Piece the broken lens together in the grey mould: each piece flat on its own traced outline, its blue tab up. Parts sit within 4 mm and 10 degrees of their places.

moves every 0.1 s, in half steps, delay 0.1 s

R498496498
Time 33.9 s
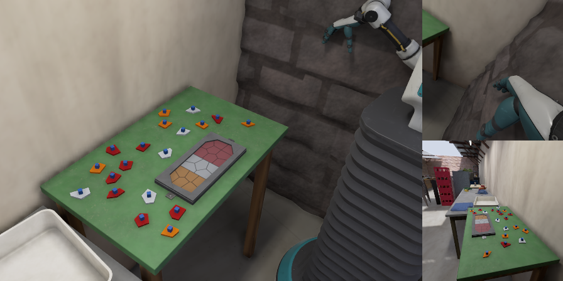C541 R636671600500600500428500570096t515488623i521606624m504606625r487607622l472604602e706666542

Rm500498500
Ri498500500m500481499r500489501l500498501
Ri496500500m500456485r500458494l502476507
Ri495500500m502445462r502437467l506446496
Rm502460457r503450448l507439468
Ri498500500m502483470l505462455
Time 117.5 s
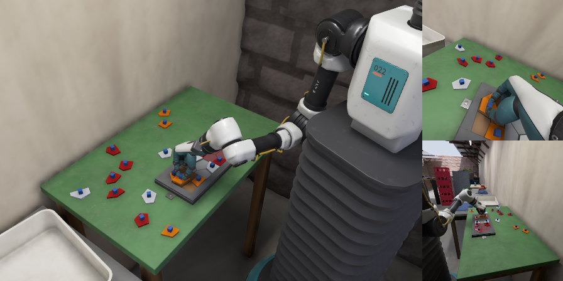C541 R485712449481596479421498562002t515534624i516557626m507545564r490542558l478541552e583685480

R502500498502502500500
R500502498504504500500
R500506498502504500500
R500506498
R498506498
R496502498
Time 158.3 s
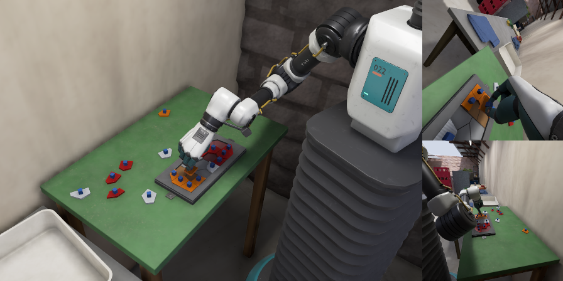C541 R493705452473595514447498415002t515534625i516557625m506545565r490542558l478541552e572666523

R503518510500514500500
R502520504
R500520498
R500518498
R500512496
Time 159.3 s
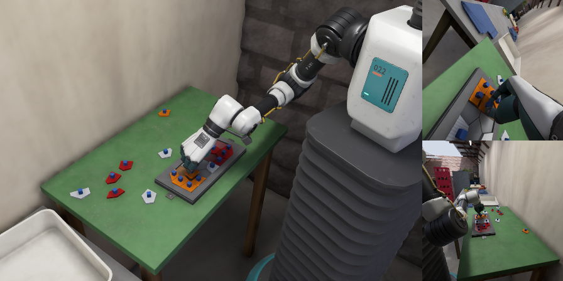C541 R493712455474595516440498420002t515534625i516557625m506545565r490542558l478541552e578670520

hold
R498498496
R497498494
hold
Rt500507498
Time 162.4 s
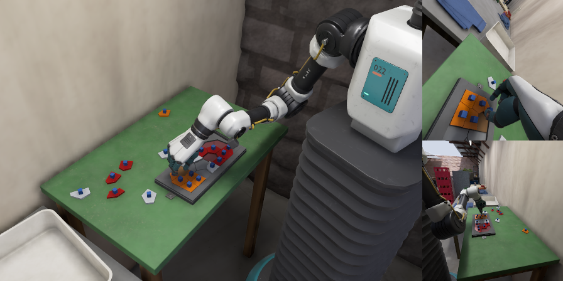C541 R484707448484597517425499434011t515528624i515566626m506543572r490541564l479539559e571678502

R454498472491534493500r500499501
R454496470489534493500m500500501
R456496470488532495500
R456496472488532495500
R456496472488532495500
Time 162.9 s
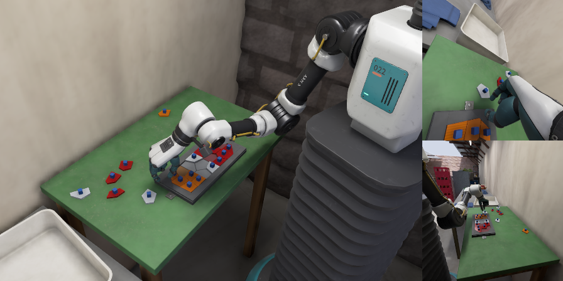C541 R472707440495599510408500460011t515528624i515566626m506543574r490540566l479539560e562681484

R460498477488528497500
R467502481490522497500
R479506486494516500500
R489510491496510500500
R496514496498506500500
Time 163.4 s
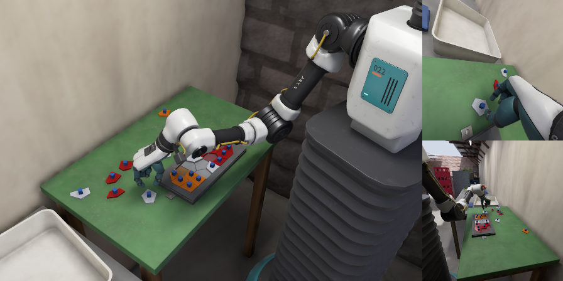C541 R462708435500600501402501482011t515528624i515566626m506543574r490540566l479539560e555679473

R500516498
R502512498
R502510500
R502504500
hold
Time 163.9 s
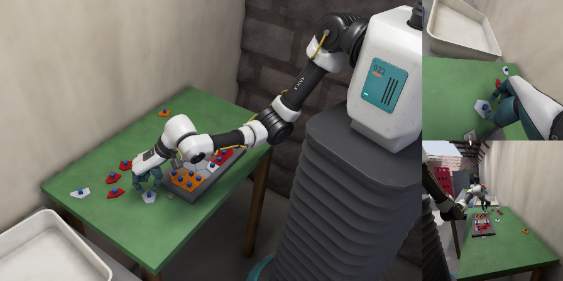C541 R461712434501600500401501485011t515528624i515566626m506543574r490540566l479539560e556680472

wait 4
R504496500
hold
hold
hold
R502506498500500502500
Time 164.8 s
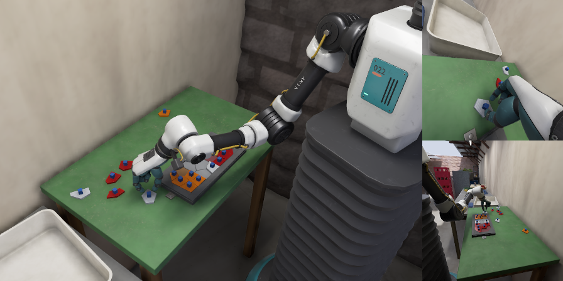C541 R462713434501600500401501485011t515528624i515566626m506543574r490540566l479539560e556680472

R502518498
R504522498
R502516500t500504501i500494500
R502508500
Rt500505500i501493500
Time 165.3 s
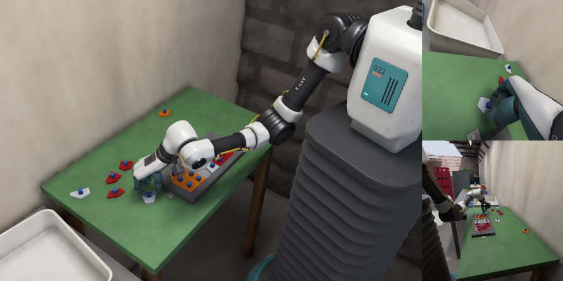C541 R462717434500600500401500485008t515530625i515563626m506543574r490540566l479539560e557680472

R502498498t500504499i500497499
Rt501506498i501494498m500500499r500500499l500500499
Rt501508498i502492498m500500497r500500497l501500497
Ri501492498
R502494500m500500497r500500497l501501497
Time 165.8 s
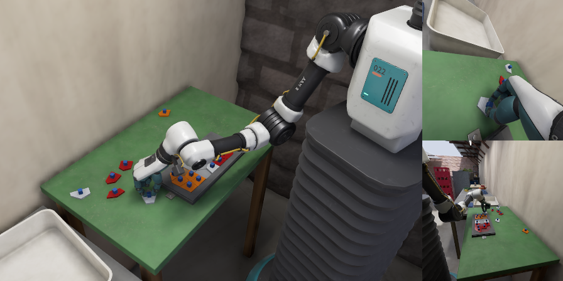C541 R462718434500600500401500485001t515534624i516558626m506543572r490540564l479539558e558680472

R502482500m500500497r500500497l500500497
R502468500500498500500m500500497
R508450505500488500500m500500497r500500497l500500498
R515442509500478500500
R521450514500470500500m500500497r499501498l500501498
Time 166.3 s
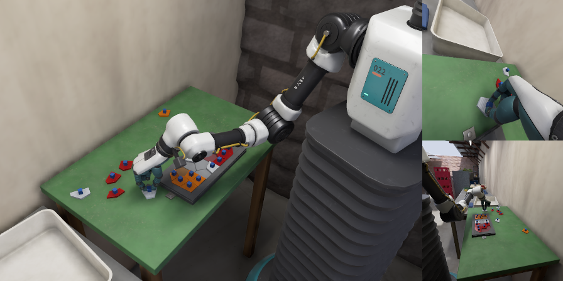C541 R462711435500600500402500479001t515534624i516557625m507544568r491540560l479539554e557680474

R523464518500464500500
R523480518500462500500
R525492518498462500500m500501498r500501499l500501499
R525498516498462500500
R525498516500462500500
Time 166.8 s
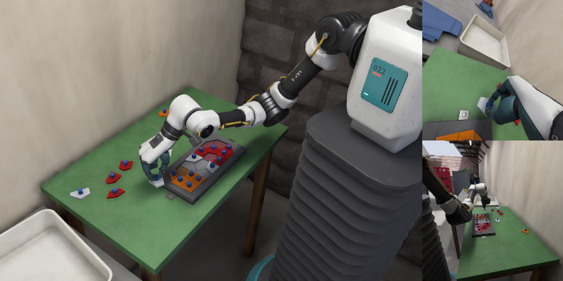C541 R468705440499600500414499449002t515534624i516557625m507544565r490541558l478541552e555677491

R523496516500462500500
R523496518498462500500
R525496518498462500500
R525498518500462500500
R523498516500462500500
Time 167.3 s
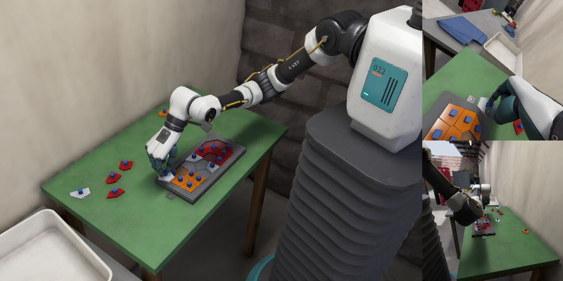C541 R474705445499600499437499422002t515534624i516557625m507545564r490542557l478541552e553668509

R523496516498464500500
R523496516498464500500
R523496516500462500500
R523498518500462500500
R523498518500462500500
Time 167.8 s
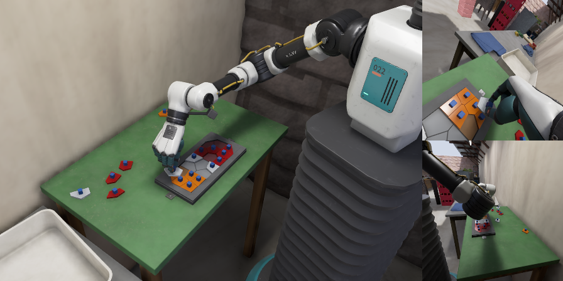C541 R480705449499600499467498406002t515534624i516557625m507545564r490542557l478541552e549656522

R523498516500462500500
R523496516500462498500
R523498516500462498500
R523498516500462500500
R523496516498462500500
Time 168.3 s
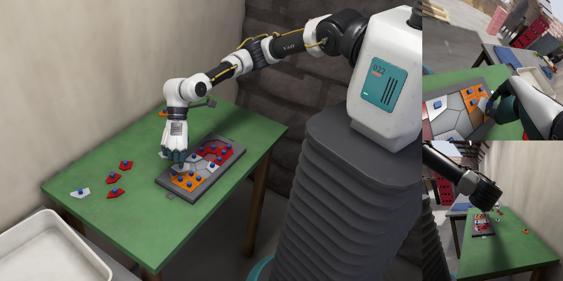C541 R485705454500600498501498400002t515534624i516557625m507545564r490542557l478541552e545647527

R523496518500462498500
R523498518500462500500
R525498516500462500500
R523496518500464500500
R523496516500462498500
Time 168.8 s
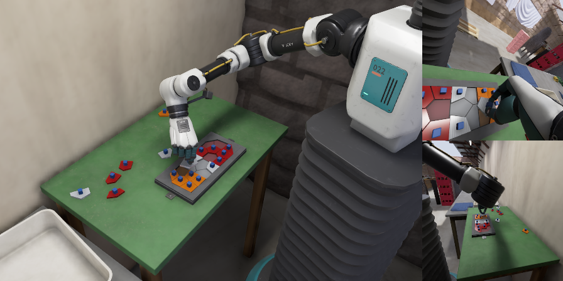C541 R491705459500600498536498407002t515534624i516557625m507545564r490542557l478541552e543644528

R523498516500462498500
R523498516500462500500
R523498518500462500500
R523498516500464500500
R521500514502468500500
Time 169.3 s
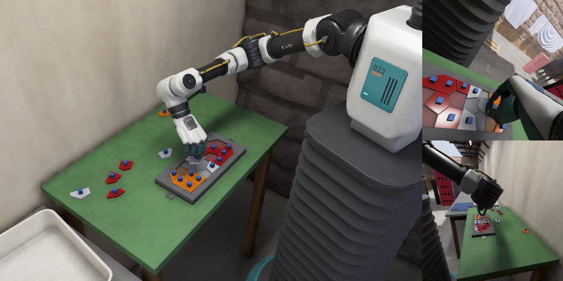C541 R497705464502600497565497424002t515534624i516557625m507545564r490542557l478541552e542646526

R519504512502472500500
R513510507500480498500
R508516505500488498500
R504520502
R502520500502498500500
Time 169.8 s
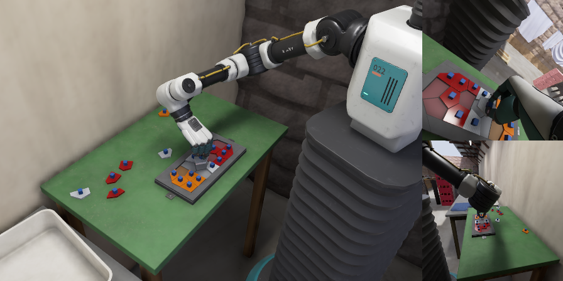C541 R500708467503600498579497438002t515534624i516557625m507545564r490542557l478541552e543650523

R502514498
R502510498
hold
R500500498
hold
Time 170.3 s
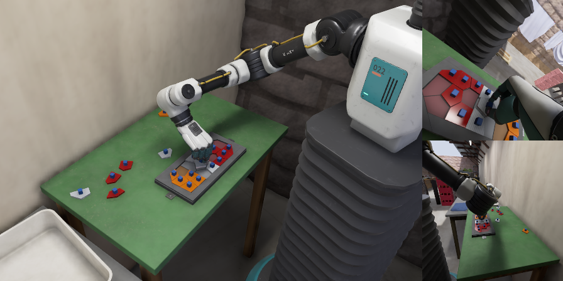C541 R501712467503600498579497439002t515534624i516557625m507545564r490542557l478541552e545654520

hold
R502500498500502502500
R502502498
R502504498
R502506498
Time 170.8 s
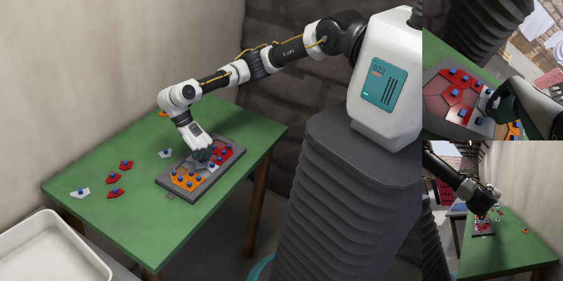C541 R500712467502600498578498438002t515534624i516557625m507545564r490542557l478541552e545654520

R502506498
R502502500
R502500502
hold
hold
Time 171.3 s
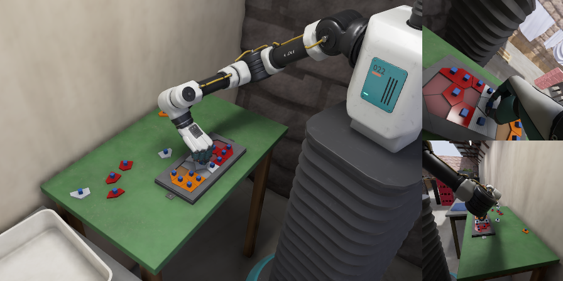C541 R501714468502600498578498438002t515534624i516557625m507545564r490542557l478541552e545655520

R502498498
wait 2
Rt500505498i501495498r500501500
R500498498t500502500i500498500r500501500
Rt500499500i500501500r500499500
R502494498t500497500i499503500r500499500
R502484498t500497500i499503500
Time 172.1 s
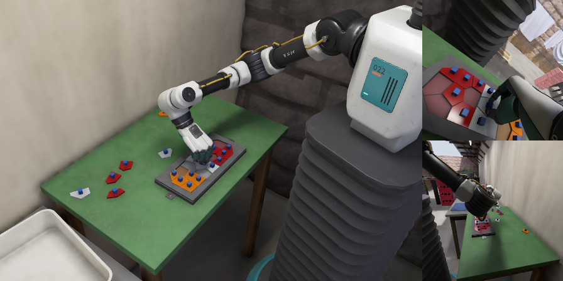C541 R501714467502600498578498438003t515533625i516558626m507545564r490542558l478541552e546655520

R500474498t501500500i500500499
R488470497500506502500t500497500i499505500m500500502r500500502l500499502
R474474494500514502500m500501504l501497503
R457478488498524502500m500500505r500499506l501499505
R439482487498532504500i500502500m499499507r500499504
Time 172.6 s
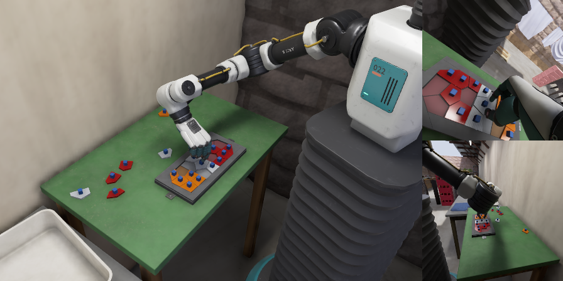C541 R498709467501600498576498434010t515529624i515563626m507545566r490541559l478540554e543651522

R431488486498536504500r500500504l500500503
R431494484498536504500m500499504r500500502
R431498482498536506500m500500502r500500502l500500502
R431498484498536506500r500500502
R433498484498536506500
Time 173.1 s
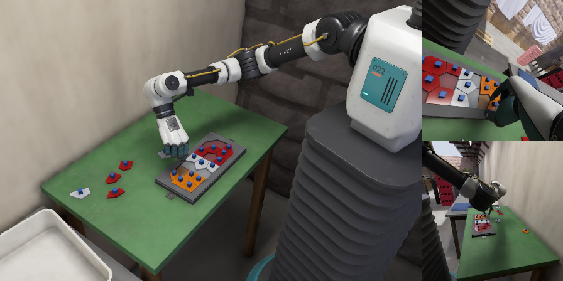C541 R480707463497600496552498414011t515528624i515566626m506543574r490540565l479539558e538653516

R433496484500536506500
R433496482500536506500
R431496482499536508500
R431498482499536508500
R433496484501536506500
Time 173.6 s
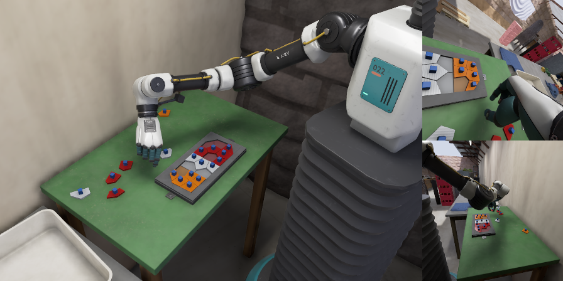C541 R461707459491600497521499402011t515528624i515566626m506544574r490540566l479539559e534655506

R433496484501536506500
R433496484501536506500
R433496482501536506500
R433496482501536506500
R439500485503532506500
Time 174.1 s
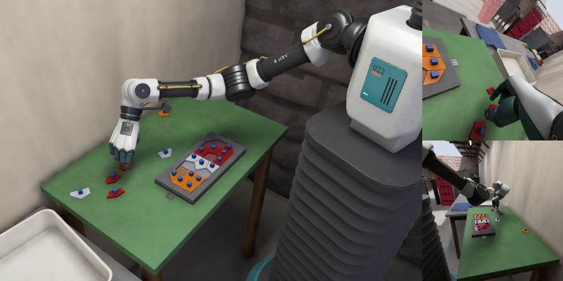C541 R443707455487599501488499401011t515528624i515566626m506544574r490540566l479539559e527656492

R451502488503528506500
R469504491502520504500
R484508497502510504500
R494512500502504502500
R500516500
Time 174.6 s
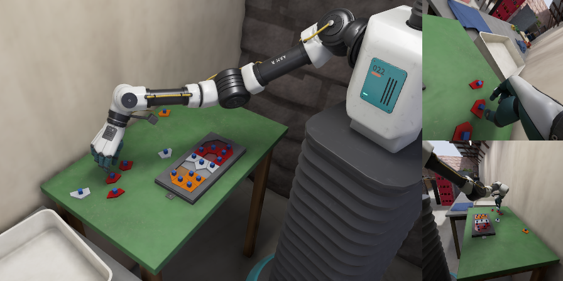C541 R430709453484599506467500406011t515528624i515566626m506544574r490540566l479539559e523653481

R502512498
R504508498500500502500
R504502500
hold
hold
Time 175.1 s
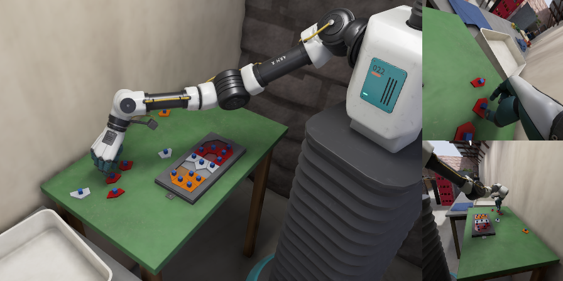C541 R430713452484598506466500406011t515528624i515566626m506544574r490540566l479539559e522653479

hold
hold
hold
R506494499
hold
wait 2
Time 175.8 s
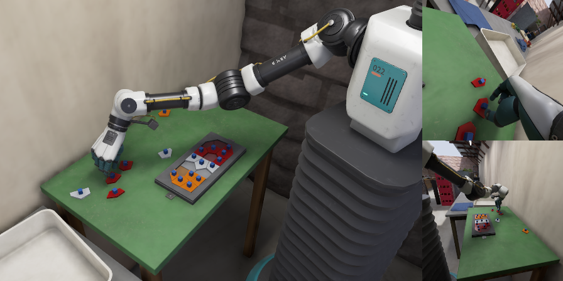C541 R430713453484598506466500406011t515528624i515566626m506544574r490540566l479539559e523653479

R504506500500500500500
R504516500
R504520498
R504514498t500505500i500494500
R504508500
Rt500505500i500494500
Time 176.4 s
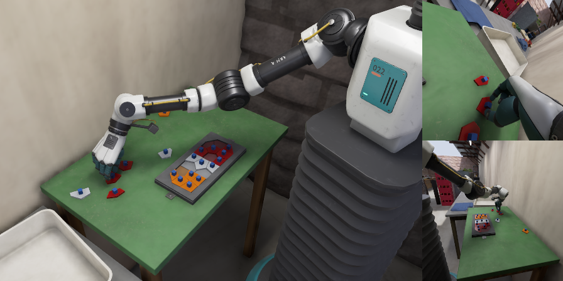C541 R430717453484599506466500406010t515529624i515564626m506544574r490540566l479539559e522653477

Rt500504500i501496500
R504496498t500503499i501496499
Rt500507498i501492497m500500497r500500497l500500498
Rt501506498
R504492500t501507498i501493498m500500497r500500497l501500497
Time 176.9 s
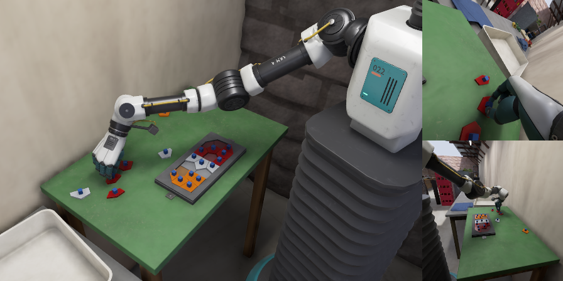C541 R430718453484599506466500406002t515534624i516558625m506544573r490540565l479539559e521652477

R504480500m500500497r500500497
R506466500500502500500m500500497r500500497l501501498
R516450505500508500500m500500497r500500497l500500498
R527442512500514500500
R543448520500524500500m500500497r500501498l500500498
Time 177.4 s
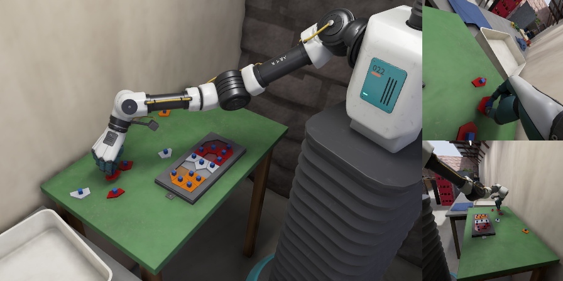C541 R431712453484599506464500407001t515534624i516558625m506544568r490540561l479540555e524655481

R556464525500532500500
R564480525500536500500
R562490525498538500500m500500498r499501499l500501499
R562496525498538500500
R562498527500538500500
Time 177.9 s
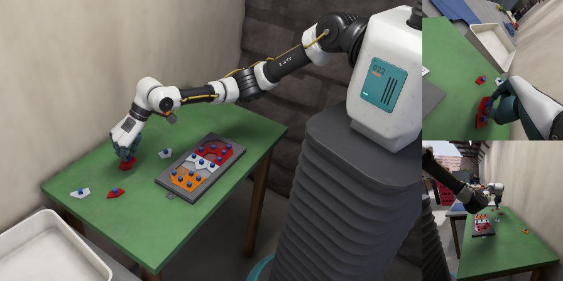C541 R445704460486598511439500421001t515534624i516558625m506544565r490541558l479540553e539662503

R562498527500538500500
R562498525498538500500
R562498525498538500500
R560498525500538500500
R560498525500538500500
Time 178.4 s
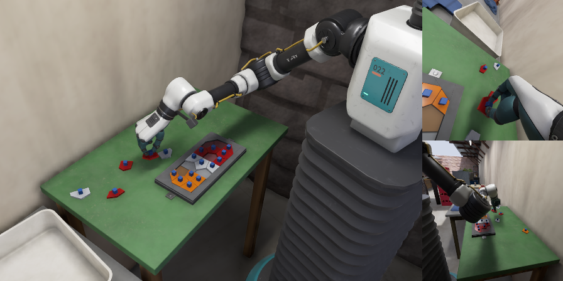C541 R461704467490598514416499446001t515534624i516558625m506544564r490542558l478541552e552660520

R560496527500538500500
R560498527500538500500
R560498527500538498500
R560498527500538498500
R560498525500538500500
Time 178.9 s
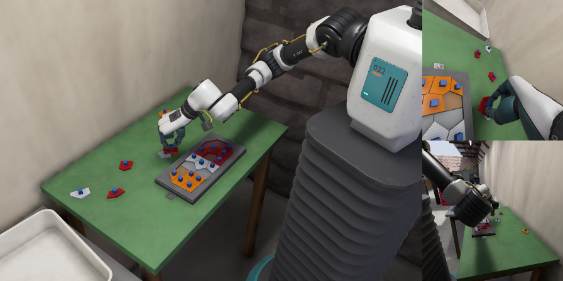C541 R477704475495598516402499478001t515534624i516558625m506544564r490542558l478541552e561655530

R560498525500538500500
R560498525502538500500
R558498527502538500500
R560500525500538498500
R558498525500538498500
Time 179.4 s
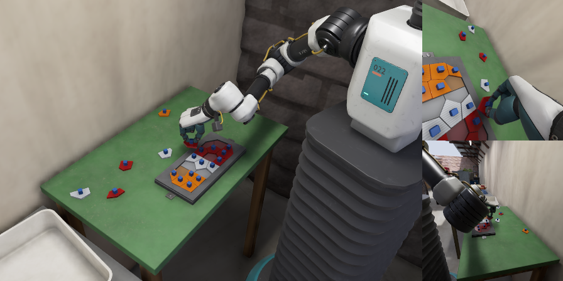C541 R493704483500598517401498513001t515534624i516558625m506544564r490542558l478541552e569653534

R558498525502538500500
R558500525502538500500
R558500525500536500500
R554500523502534498500
R545504520502528498500
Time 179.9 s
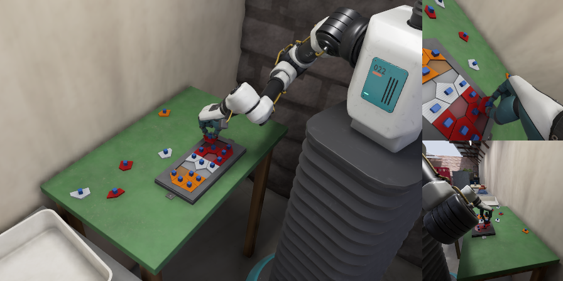C541 R509704491505599516411498546001t515534624i516558625m506544564r490542558l478541552e579655535

R531512511500520500500
R520518506500512500500
R508520501502506498500
R502520496
R500518496
